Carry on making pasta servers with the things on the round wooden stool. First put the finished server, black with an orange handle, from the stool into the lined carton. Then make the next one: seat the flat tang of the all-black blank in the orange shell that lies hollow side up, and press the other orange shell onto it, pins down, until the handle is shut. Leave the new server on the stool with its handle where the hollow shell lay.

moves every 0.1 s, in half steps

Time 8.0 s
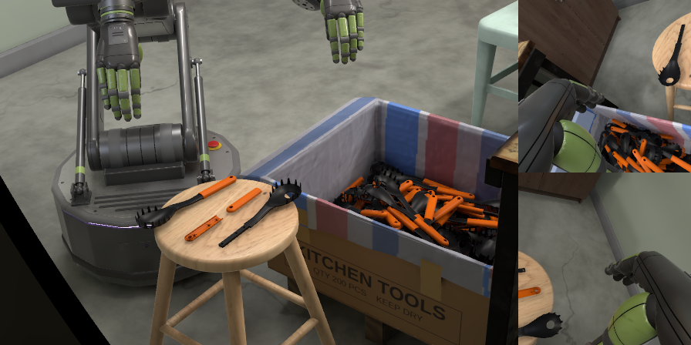C532 R434663582501600500507500400096t515488623i521606624m504606625r487607622l472604602e358603627 L529670641499600500493500600096t515512623i521394624m504394625r487393622l472396602e522666723

R498498501 L498498501
Lm500502500
Li498500500m500519499r500511501l500502501
Li496500500m500544485r500542494l502524507
Li495500500m502555462r502563467l506554496
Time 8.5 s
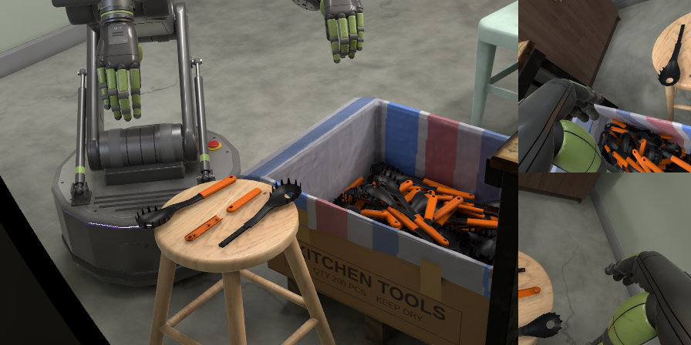C532 R434663582501600500507500400096t515488623i521606624m504606625r487607622l472604602e358603627 L529670641499600500493500600086t515512623i518395624m504428617r487423620l473411608e522666723

Lm502541456r503551448l507561468
Li498500500m502518469l505539455
Ll501512464
Lm500501494l500500486
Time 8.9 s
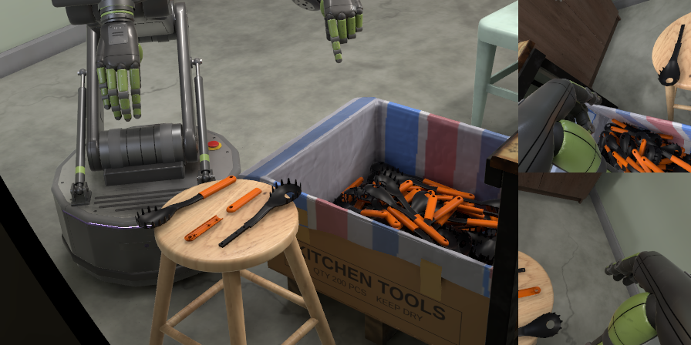C532 R434663582501600500507500400096t515488623i521606624m504606625r487607622l472604602e358603627 L529670641499600500493500600072t515512623i516395624m506457579r490460571l478462564e522666724

Lt500499500i500501500m500500495r500499495l500499494
R483494501 L486504493500498500500t500488501i500511501
R460486502 L470514483500494500500t500486501i500512501
R433478501 L450526472499488498500t500487499i499515495r500500499
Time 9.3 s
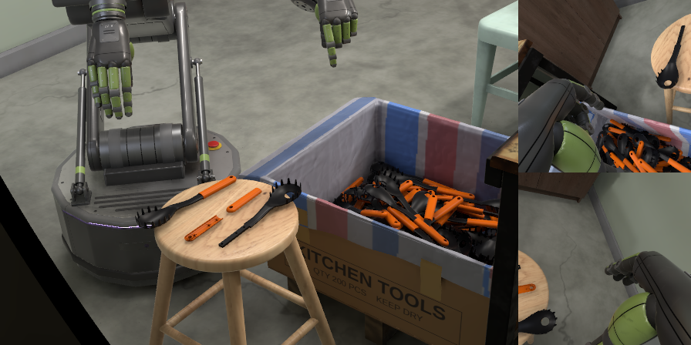C532 R429661582501600500508500400096t515488623i521606624m504606625r487607622l472604602e354602627 L525672638499600500489500599054t515500624i516406625m506456574r490459566l478461560e522667723

R412472501 L431536461499484498500t500489493i500514488
R402468501 L421542456500482500500t501487485i501513483
R402468501 L420544455500482500500t500489485i501510488
R419472503501500502500 L420544455500482500500t501489489i501509494e471532454
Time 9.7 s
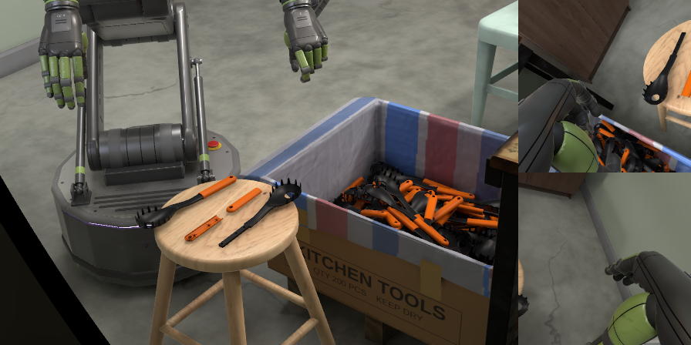C532 R408655582501600499507499400096t515488623i521606624m504606625r487607622l472604602e334598630 L508682628500600501476499597030t516485610i516424608m506456574r490460566l478461560e519671717

R440480503 L420544455500482500500t500494495i500503499
R464488501 L419546453497482500500t500496498
L419548453499480498500t501493498i501504498m500500499r500500498l501499498
L420546455500480500500t500497500i500502500m501500500r499500500l500500499
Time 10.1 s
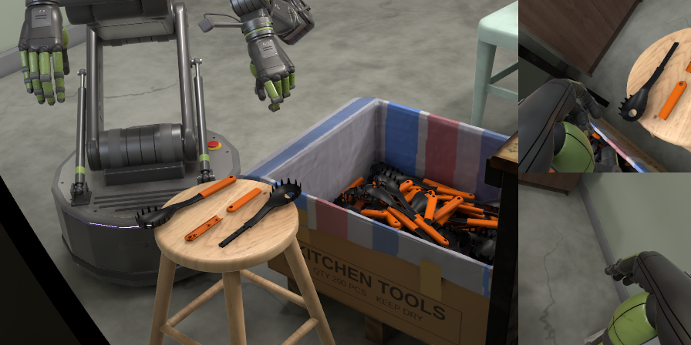C532 R402653582500600500508500400096t515488623i521606624m504606625r487607622l472604602e327597632 L491693618500600500462500592020t517477606i517428607m506456574r490460565l479461559e509679704

L420544455500482500500t500495499i501507498m500500499r500500499l500500499
L420546455500482500500t500502501i500500501m500500501r500500501l500500501
L420546455499482498500t501496499i501506499m500500499r500500499l501500499
L420546455499482498500t500502500i499497501m500500501r500500501l501500501
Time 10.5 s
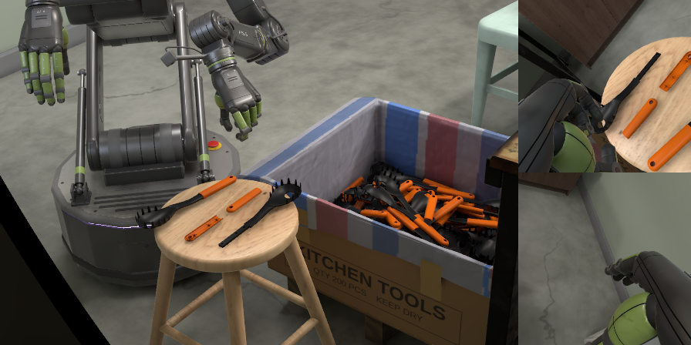C532 R402653582500600500507500400096t515488623i521606624m504606625r487607622l472604602e327597632 L473703607500600500449500586015t517475606i517432607m506456574r490460565l479461559e494686693

L420544455498482501500t500502500
L420544455498480501500l500500501
L419546456500478500500e436498449
L426548458499480498500e450490450
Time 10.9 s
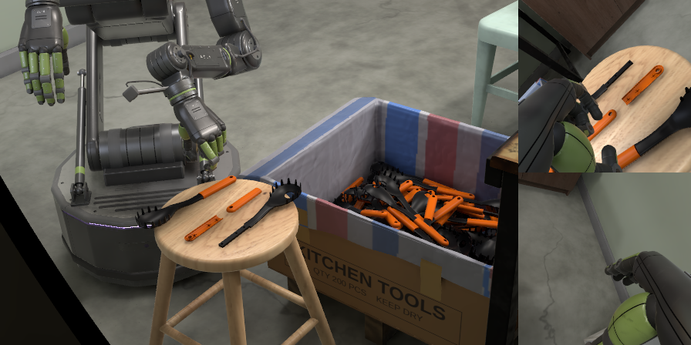C532 R402653582500600500507500400096t515488623i521606624m504606625r487607622l472604602e327597632 L455714597500600500437500577020t517478606i517428607m506456574r490460566l479461560e477688682

L438550463499486498500e451492463
L455548475500492500500
L477542488
L492528496498500501500
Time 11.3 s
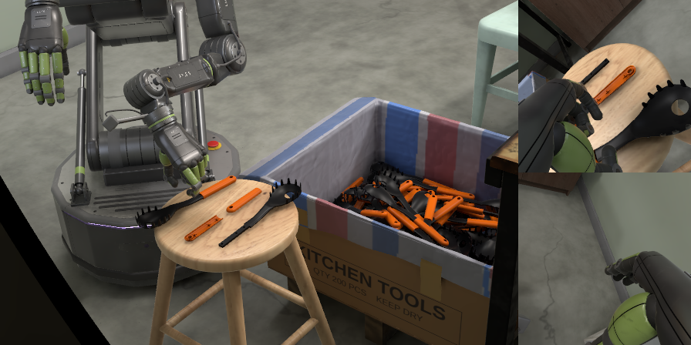C532 R402653582500600500507500400096t515488623i521606624m504606625r487607622l472604602e327597632 L447724592501600501432500574020t517478606i517428607m506456574r490460566l479461560e469687677

hold
hold
hold
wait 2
R500496503 L501496502
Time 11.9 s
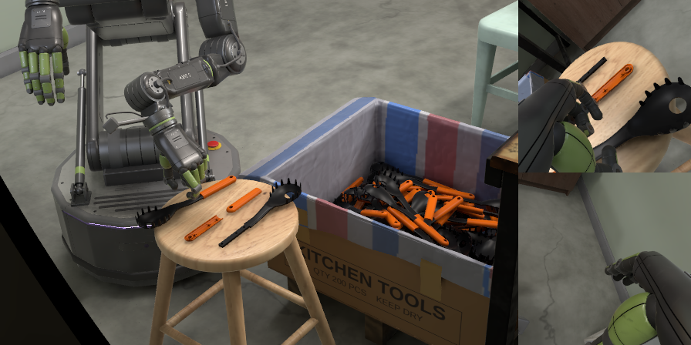C532 R402653582500600500507500400096t515488623i521606624m504606625r487607622l472604602e327597632 L447725592500600500433500574020t517478606i517428607m506456574r490460566l479461560e468687677

hold
hold
L501500502
L506516508
L512534511
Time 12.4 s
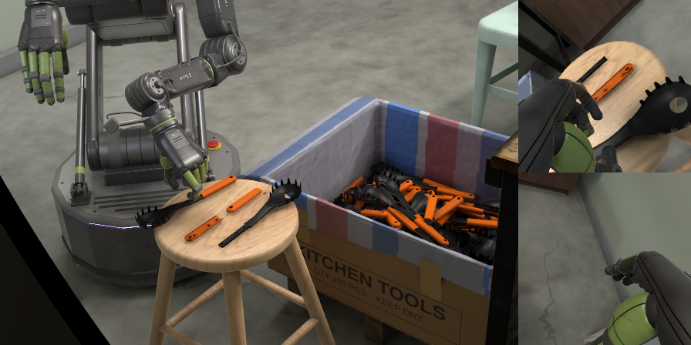C532 R401653582500600500507500400096t515488623i521606624m504606625r487607622l472604602e327597632 L448726593500600500433500574020t517478606i517428607m506456574r490460566l479461560e469687678

L511538509
L505534506
L503526503
L500518503
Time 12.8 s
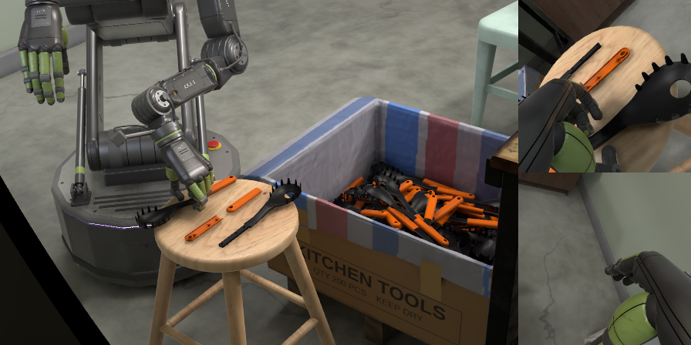C532 R402653582500600500507500400096t515488623i521606624m504606625r487607622l472604602e327597632 L449734594500600500433500574020t517478606i517428607m506456574r490460566l479461560e469689681

L498510501
hold
Li500500501
hold
L500504503t501496501i500504502
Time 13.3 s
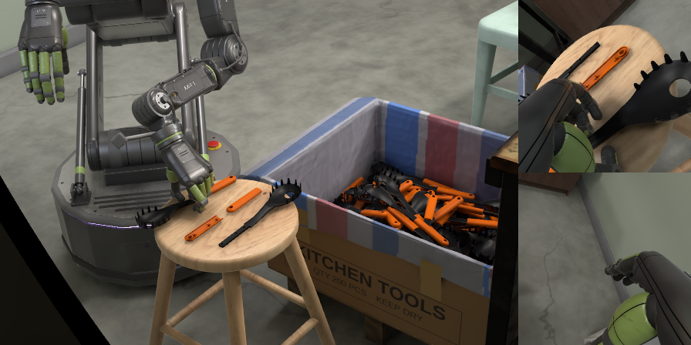C532 R402653582500600500508500400096t515488623i521606624m504606625r487607622l472604602e327597632 L449734594500600500432501574020t516478606i517429607m506456574r490460566l479461560e469689681

L497498503i500504501
L494492502i500504501
L494492502t501497500i501505500
Li500505500
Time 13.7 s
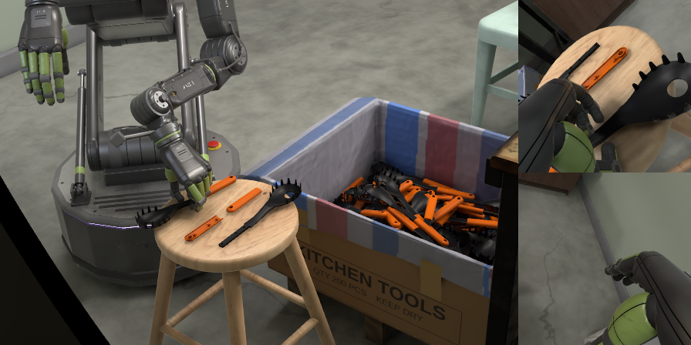C532 R401653582500600500507500400096t515488623i521606624m504606625r487607622l472604602e327597632 L448733594500600500433500574014t517474607i517433608m506456574r490460566l479461560e469689680

Lt500498500i500505500
Lt500497500i501505500
Lt500500499i501502499
Lt500497498i501504498m500500498r500500498l500500498
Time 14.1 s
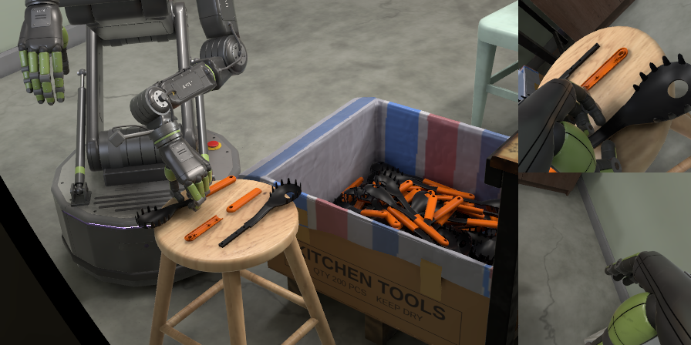C532 R402653582500600500507500400096t515488623i521606624m504606625r487607622l472604602e327597632 L448733594500600500433500574011t517472607i518437608m506456574r490460566l479461560e469689680

Lt500494497i501506496m500500497r500500497l501500497
Lm500500497
Lt501492498i501508497m500500497r500500497l501499497
Lm500500497r500500497
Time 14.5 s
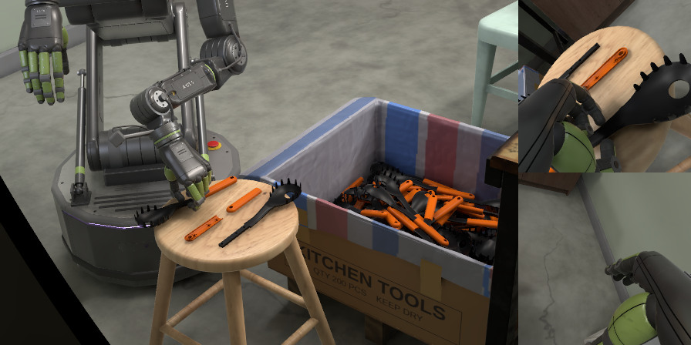C532 R402653582500600500507500400096t515488623i521606624m504606625r487607622l472604602e327597632 L448733594500600500433500574009t517471606i518438607m506456571r490460563l479461557e469689681

L498494501t501493497m500500497l500500498
L498482501m500500497r500500497l500500498
L501468502
L504448502m500500497r500499497l500499498e514494491
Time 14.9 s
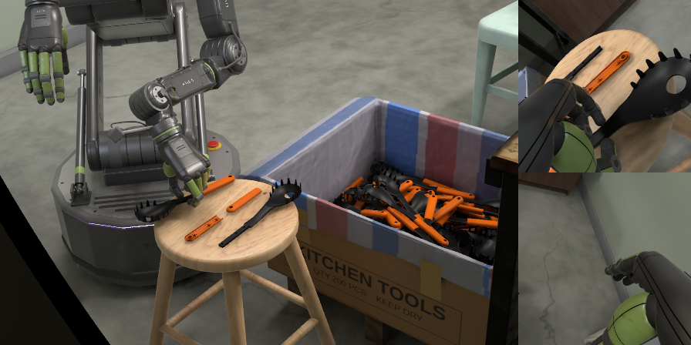C532 R402653582500600500507500400096t515488623i521606624m504606625r487607622l472604602e327597632 L448730594500600500433500574008t518470606i518437608m506456567r490460560l479460554e469688680

L512434505
L543442516500506500500i502509496m500500497r500499498l500499498e549494506
L573464530500512500500e578496528
L593486539500514500500m500499498r499499498e590496548
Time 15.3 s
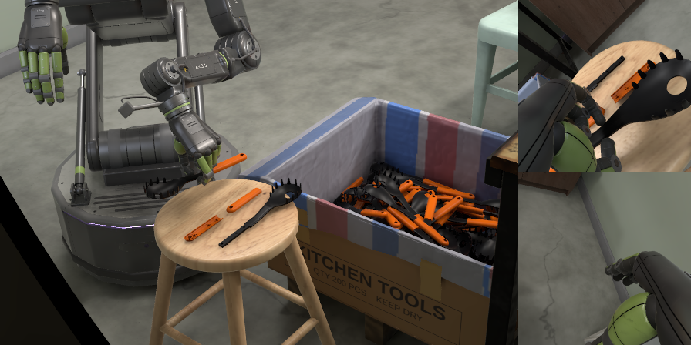C532 R401653582500600500507500400096t515488623i521606624m504606625r487607622l472604602e327597632 L457719598500600500436500577008t518470606i518437608m506456564r490459557l478459552e480687682

L597498541500514500500
L599502540500514500500
L599502540500514500500r500498499l500499499
L597504541500512500500
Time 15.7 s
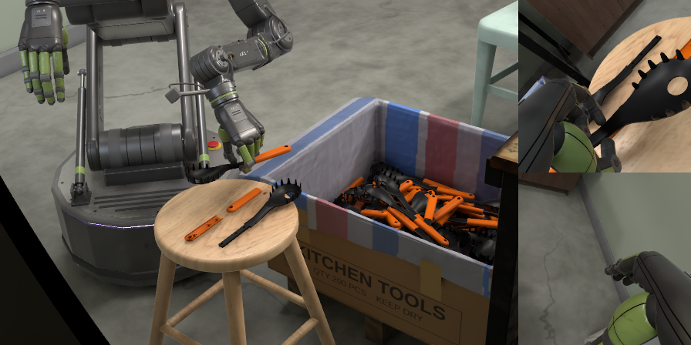C532 R402653582500600500508500400096t515488623i521606624m504606625r487607622l472604602e327597632 L479719606500600500444500583009t518470606i518437608m506455563r490458556l478459551e498685696

L597504541500512500500
L597502541500514500500e578454562
L597502541500514500500e577444561
L597502541500514500500
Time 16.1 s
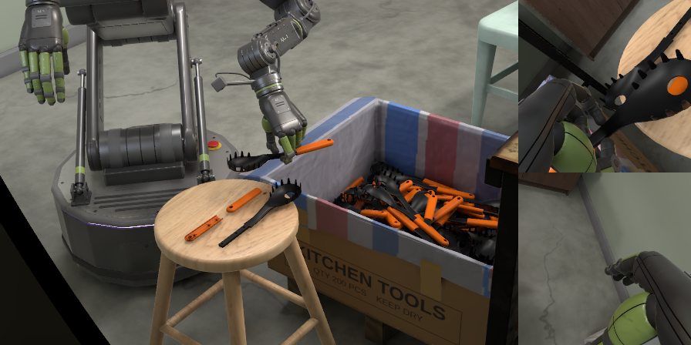C532 R402653582500600500508500400096t515488623i521606624m504606625r487607622l472604602e327597632 L500721615500600500453500588009t518470606i518437608m506455563r490457556l478458551e515675710

L599504540500514500500
L597504538500514500500
L596502540500512500500
L596502540502512499500
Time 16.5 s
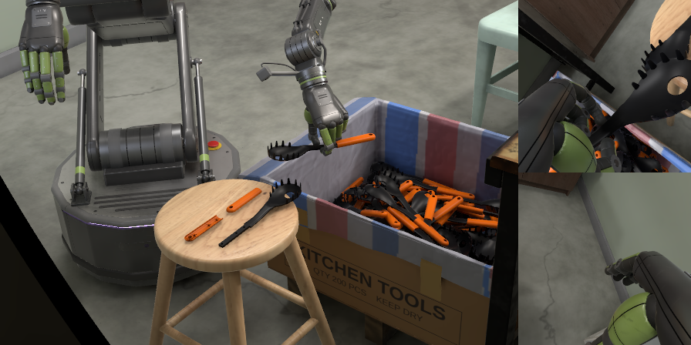C532 R402653582500600500507500400096t515488623i521606624m504606625r487607622l472604602e327597632 L522722624499600500462500593009t518470606i518437608m506455563r490457556l478458551e527660721

L596504540500514497500
L594508541500516500500
L592516538500516500500
L585534533500514500500
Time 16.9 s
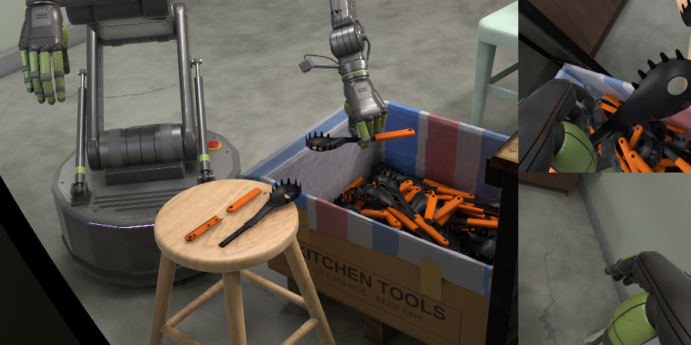C532 R402653582500600500508500400096t515488623i521606624m504606625r487607622l472604602e327597632 L544725633500600501474499596009t518470606i518437608m506455563r490457556l478458551e535644725

L575556531500510500500
L559576524
L537592516499502498500
L515602508
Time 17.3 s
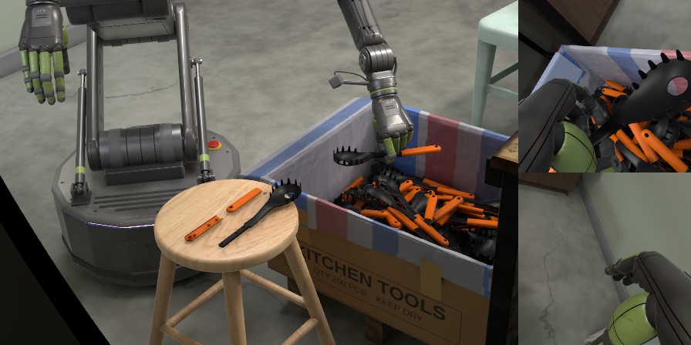C532 R402653582500600500508500400096t515488623i521606624m504606625r487607622l472604602e327597632 L557741638500600500478500598009t518470606i518437608m506455563r490457556l478458551e532651720

L503602503
L497598503
L497588503
L498568501
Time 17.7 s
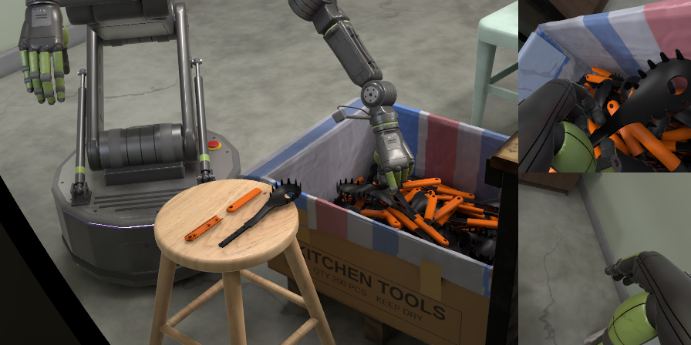C532 R402653582500600500507500400096t515488623i521606624m504606625r487607622l472604602e327597633 L557763638500600500478500598009t518470606i518437608m506455563r490457556l478458551e520670712

L498548501t500495498i501509495
L501532502
L498526501
L497514503
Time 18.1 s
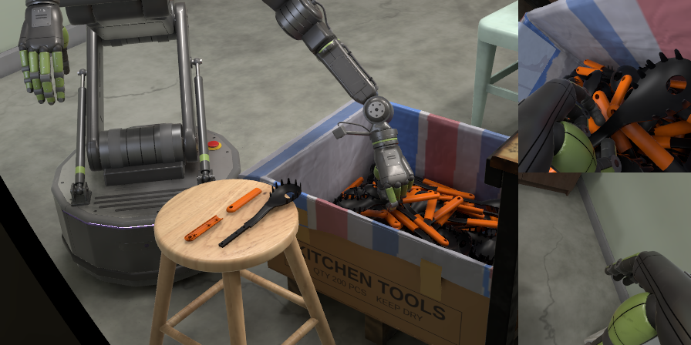C532 R402653582500600500507500400096t515488623i521606624m504606625r487607622l472604602e327597633 L557772638500600500479500598009t518470607i518438608m506455563r490457556l478458551e513676702

hold
hold
L500496500
hold
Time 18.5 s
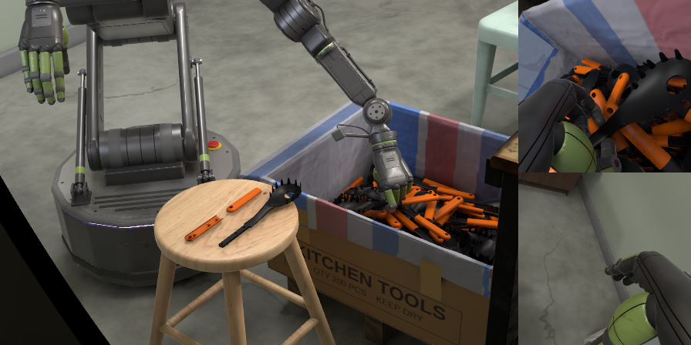C532 R402653582500600500507500400096t515488623i521606624m504606625r487607622l472604602e327597632 L557773638500600500479500598009t518470607i518438608m506455563r490457556l478458551e512676701

hold
hold
Lt500497499i501505498
Lt500499500i500501500
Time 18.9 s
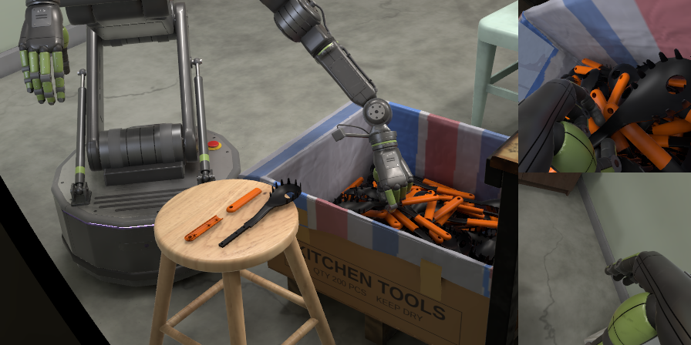C532 R402653582500600500508500400096t515488623i521606624m504606625r487607622l472604602e327597632 L557773638500600500479500598009t518470607i518437608m506455563r490457556l478458551e512676701

Lt500502500i500498500
Lt500504500i500496500
Lt499509500i499492499m500501502r500501502l500501501
Li499492499m500501506r500502504l500502504
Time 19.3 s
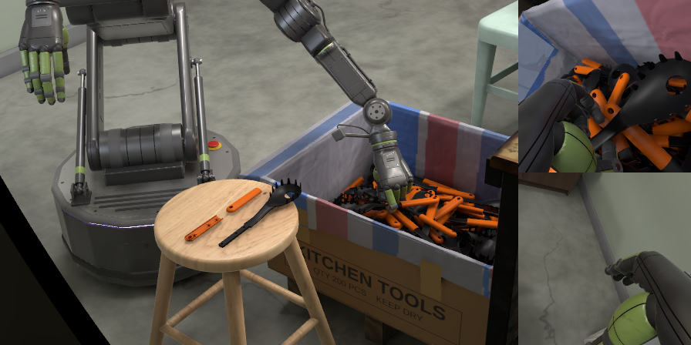C532 R402653582500600500508500400096t515488623i521606624m504606625r487607622l472604602e327597632 L557773638500600500479500598016t518475607i517433608m506456563r490457556l478458551e512676701

Lt499503499i499496499m500502507r500504505l501503504
Li500499500m500501507r500502506l501501505
Lm500500505r500500504
Lm500499504r500499503l500500502
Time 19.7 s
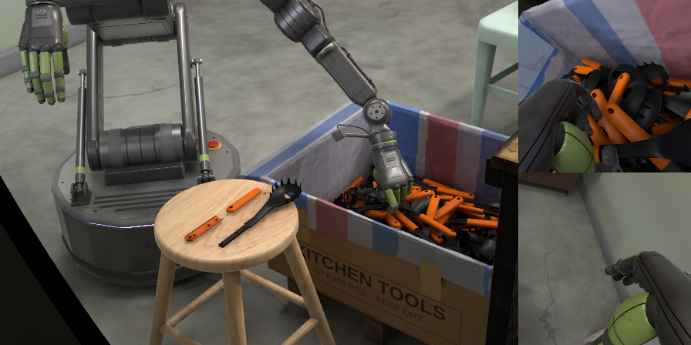C532 R402653582500600500508500400096t515488623i521606624m504606625r487607622l472604602e327597632 L557773638500600500479500598021t517478606i517428607m506457572r490460563l478460556e512676701

Lr500500502l500500502
Lr500500502
L500492500r500500502l501500502
L500478500
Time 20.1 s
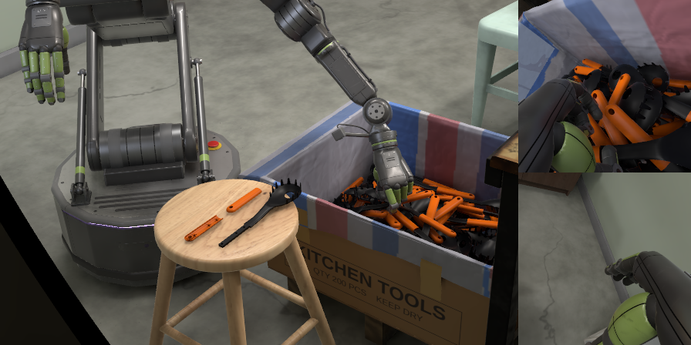C532 R402653582500600500507500400096t515488623i521606624m504606625r487607622l472604602e327597632 L557772638500600500479500598021t517478606i517428608m506456574r490459565l479461559e513676701

L501458502
L500434500
L499414498
L496398498e568412553
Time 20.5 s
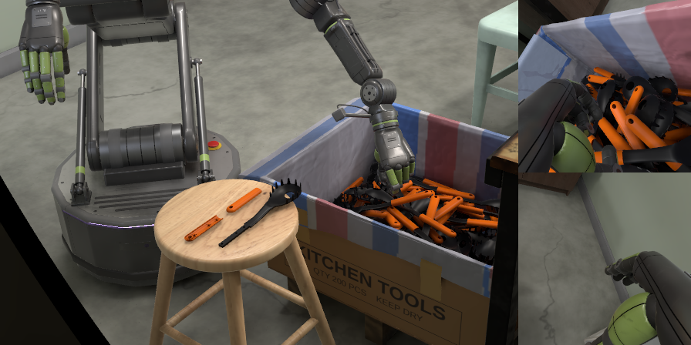C532 R402653582500600500508500400096t515488623i521606624m504606625r487607622l472604602e327597632 L558757638501600500479500598021t517478606i517428608m506456574r490459566l479461559e522667714

L492390496e566398538
L486390493
L474394488
L459398479
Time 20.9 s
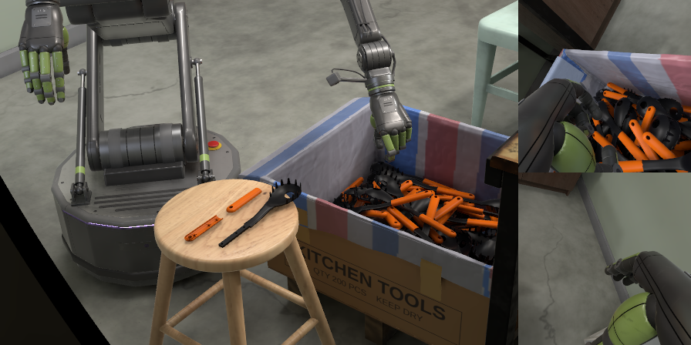C532 R402653582500600500507500400096t515488623i521606624m504606625r487607622l472604602e327597632 L554734636501600500479500598021t517478606i517428608m506456574r490459566l479461559e535645721

L443412472500494503500
L429432465500484503500
L423448461500476503500
L416464456498472501500
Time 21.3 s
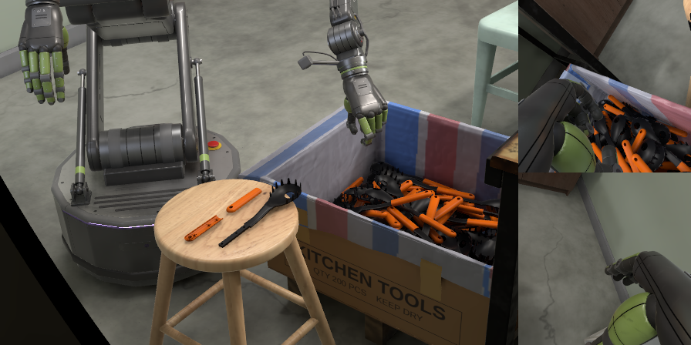C532 R402653582500600500507500400096t515488623i521606624m504606625r487607622l472604602e327597632 L539720629500600500466500594021t517478606i517428608m506456574r490459566l479461559e536641722

L412476451500470500500
L408490449500472500500
L405496449500476500500
L404500450500476500500
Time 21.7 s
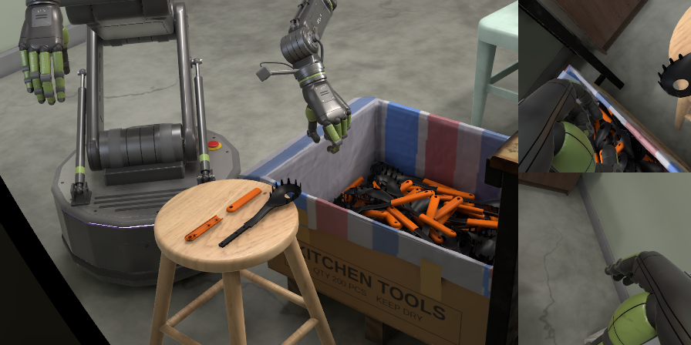C532 R402653582500600500507500400096t515488623i521606624m504606625r487607622l472604602e327597632 L518718617500600500448500585021t517478606i517428608m506456574r490459566l479461559e526661715

L404498450500476500500
L404498450500476500500
L405500449500478500500
L405500449500478500500
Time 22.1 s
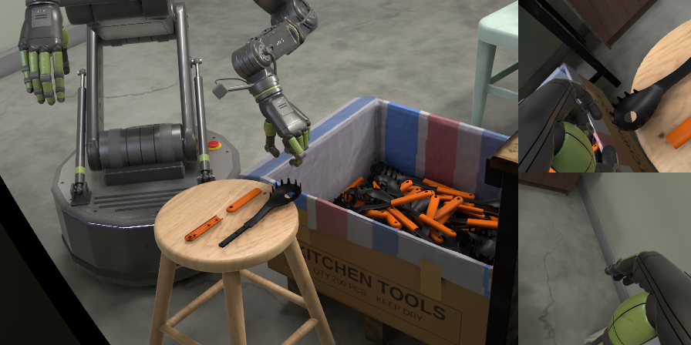C532 R402653582500600500507500400096t515488623i521606624m504606625r487607622l472604602e327597632 L497718606499600500434500575021t517478606i517428608m506456574r490459566l479461559e511677699

L408502452502476499500
L416504459502476499500
L432510466499482498500
L456522479
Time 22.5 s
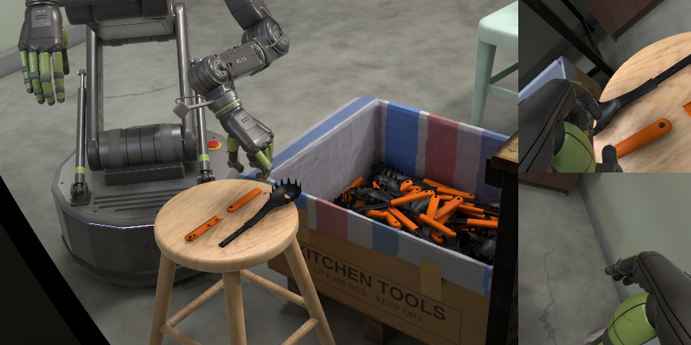C532 R402653582500600500507500400096t515488623i521606624m504606625r487607622l472604602e327597632 L480720597500600500423500564021t517478606i517428608m506456574r490459566l479461559e493683684

L478526492500498500500
L493514498
hold
hold
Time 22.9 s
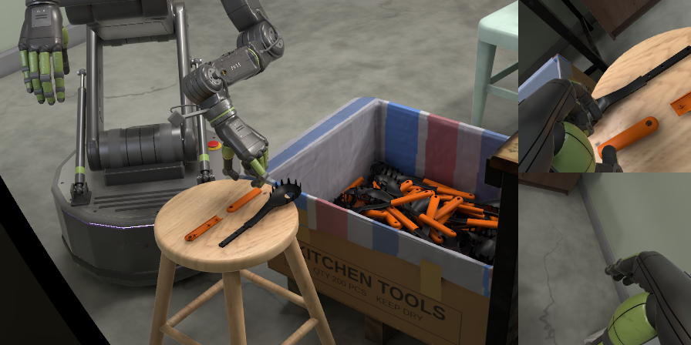C532 R402653582500600500508500400096t515488623i521606624m504606625r487607622l472604602e327597632 L479723596500600500423500564021t517478606i517428608m506456574r490459566l479461559e490684683

L495516497500502500500e502500499
L492536494500504500500e497502500
L493540495500504500500e494504502
L494534500
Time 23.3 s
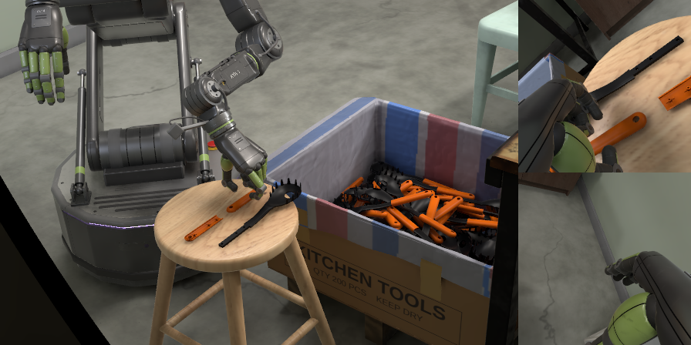C532 R402653582500600500507500400096t515488623i521606624m504606625r487607622l472604602e327597632 L478731595500600501424500565021t517478606i517428608m506456574r490459566l479461559e490684682

L498524501
L501516502
L501508502
hold
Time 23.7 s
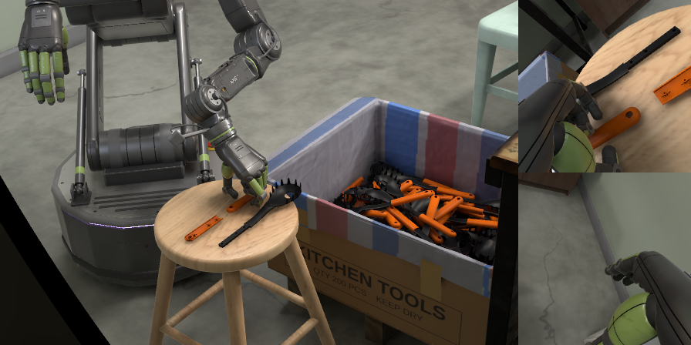C532 R402653582500600500507500400096t515488623i521606624m504606625r487607622l472604602e327597632 L478734595500600500424500565021t517478606i517428608m506456574r490459566l479461559e489685683

hold
Lt500495500i500505500
hold
Li500505500
Li500505500
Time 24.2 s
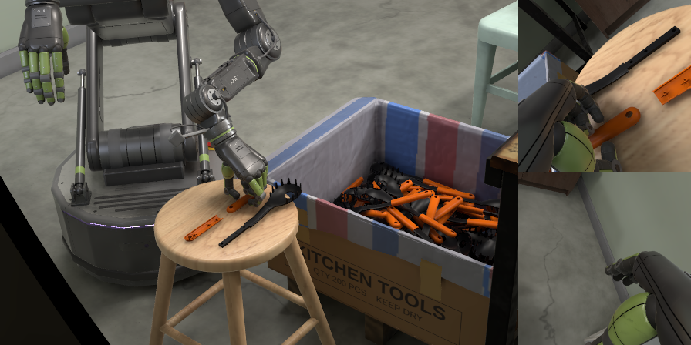C532 R402653582500600500507500400096t515488623i521606624m504606625r487607622l472604602e327597632 L478734595500600500424500565013t517473606i517433608m506456574r490459566l479461559e489685683

Lt500499500i500505500
Lt500498500i500505500
Lt501497500i501505500
Lt501496500i501505500
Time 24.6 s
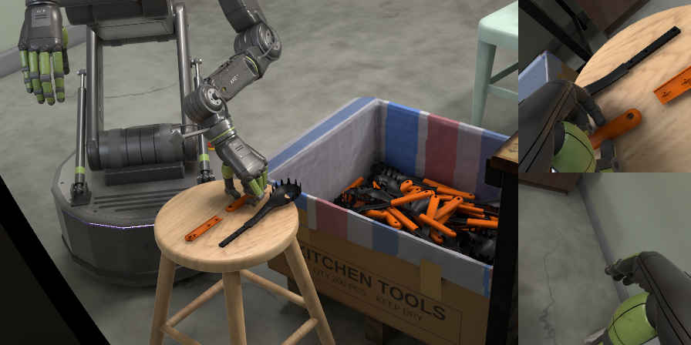C532 R402653582500600500507500400096t515488623i521606624m504606625r487607622l472604602e327597632 L478734595500600500424500565008t517471606i518439608m506456574r490459566l479461559e489685683

Lt500496500i500505500
Lt500500499i500501499
Lt500498498i501503498m500500497r500500498l500500498
Lt500497498r500500497
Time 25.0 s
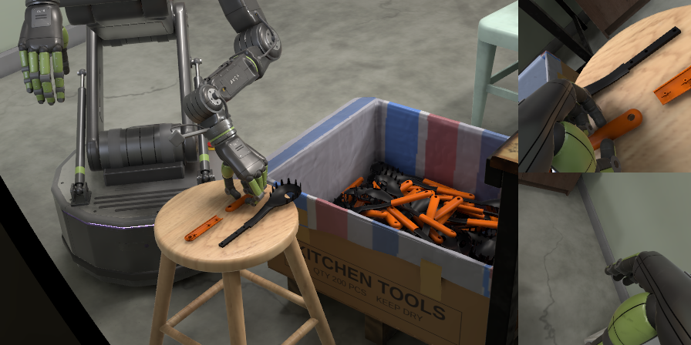C532 R402653582500600500508500400096t515488623i521606624m504606625r487607622l472604602e327597632 L478734595500600500424500565007t518470606i519440607m506456573r490459565l479461558e489685683

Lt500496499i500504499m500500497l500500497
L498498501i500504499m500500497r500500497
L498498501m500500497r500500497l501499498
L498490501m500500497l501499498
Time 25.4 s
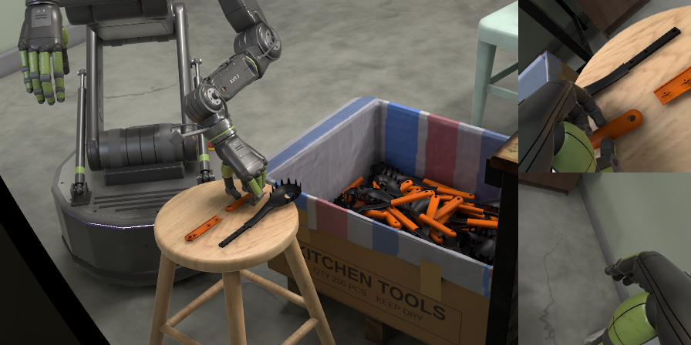C532 R402653582500600500507500400096t515488623i521606624m504606625r487607622l472604602e327597632 L477734595500600501424500565006t517469607i518440608m506456569r490459561l479460555e489685683

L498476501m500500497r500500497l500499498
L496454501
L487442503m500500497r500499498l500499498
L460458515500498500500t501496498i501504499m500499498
